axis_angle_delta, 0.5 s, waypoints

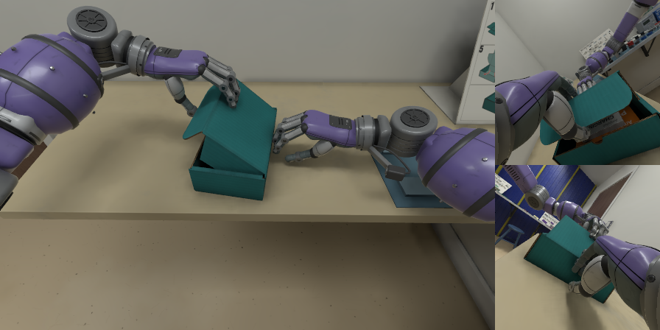R 567 -79 796, 14 65 -75, 16 73 66, 20, tips 15 29 124, 21 64 126, 4 65 125, -12 65 121. L 602 60 880, -4 -50 -86, 7 86 -51, 60, tips 15 -10 124, 20 -84 125, 4 -85 125, -13 -85 121. Base. Head 0 47. Camera 208 0 1143, 68 0 -73, 0 -100 0

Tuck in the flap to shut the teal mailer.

right position: 0.0 0.2 0.0; rotation: -0.67 -0.04 0.74 0.3; gripper: 2.4; thumb: 0.1 0.0 0.0; index: 0.0 0.0 0.0; middle: -0.1 0.7 0.2; ring: 0.0 0.1 0.0
left position: 0.4 2.2 0.9; rotation: -0.92 0.19 -0.35 0.2; gripper: 6.9; thumb: 0.0 0.6 0.0; index: 0.0 -0.6 0.0; middle: 0.0 -0.6 0.0; ring: 0.0 -0.5 0.0
base: 0.0 0.0 0.0
